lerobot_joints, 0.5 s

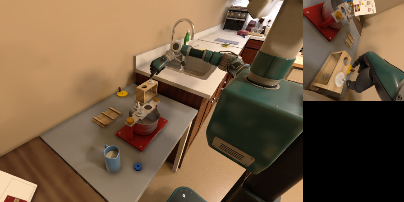R joints 75 61 -71 80 115 -60 -90, 628 -274 189, 47 1 -88, 0 100 1, 26, tips 15 18 124, 15 75 125, 6 43 74, -10 40 66, -21 39 60. Torso joints 674. Base. Camera 49 450 627, 51 -63 -58, -75 -66 7
{"j1.pos": 74.5, "j2.pos": 61.2, "j3.pos": -71.5, "j4.pos": 80.1, "j5.pos": 114.6, "j6.pos": -60.2, "j7.pos": -90.3, "grip.pos": 27, "thumb_x.pos": 15.4, "thumb_y.pos": 18.1, "thumb_z.pos": 123.9, "index_x.pos": 15.4, "index_y.pos": 75.0, "index_z.pos": 125.4, "middle_x.pos": 6.3, "middle_y.pos": 43.2, "middle_z.pos": 73.9, "ring_x.pos": -10.0, "ring_y.pos": 40.1, "ring_z.pos": 65.8, "little_x.pos": -21.1, "little_y.pos": 39.4, "little_z.pos": 59.9, "t1.pos": 674.3, "forward.pos": 0.0, "left.pos": 0.0, "turn_left.pos": 0.0}

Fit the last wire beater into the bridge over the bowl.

{"j1.pos": 73.7, "j2.pos": 60.6, "j3.pos": -71.3, "j4.pos": 78.0, "j5.pos": 114.7, "j6.pos": -60.5, "j7.pos": -92.2, "grip.pos": 27, "thumb_x.pos": 15.3, "thumb_y.pos": 18.3, "thumb_z.pos": 123.9, "index_x.pos": 15.0, "index_y.pos": 75.2, "index_z.pos": 125.5, "middle_x.pos": 6.3, "middle_y.pos": 43.9, "middle_z.pos": 73.3, "ring_x.pos": -10.0, "ring_y.pos": 40.2, "ring_z.pos": 65.9, "little_x.pos": -20.8, "little_y.pos": 39.4, "little_z.pos": 59.9, "t1.pos": 674.3, "forward.pos": 0.0, "left.pos": 0.0, "turn_left.pos": 0.0}
